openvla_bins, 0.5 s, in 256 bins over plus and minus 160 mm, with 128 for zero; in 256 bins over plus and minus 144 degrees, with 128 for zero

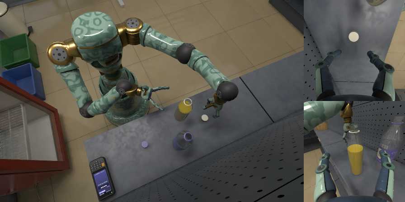R 53 -11 628, 97 26 -3, -25 90 -37, 83, tips 0 -50 96, 0 49 97. L 260 41 676, 4 42 90, -29 -86 42, 45, tips 0 28 97, 0 -28 97. Camera 750, 0 -38 -92

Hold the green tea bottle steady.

128 128 128 128 128 128 255 128 128 128 128 128 128 129 141 152 130 128 131 138 128 128 128 128 128 128
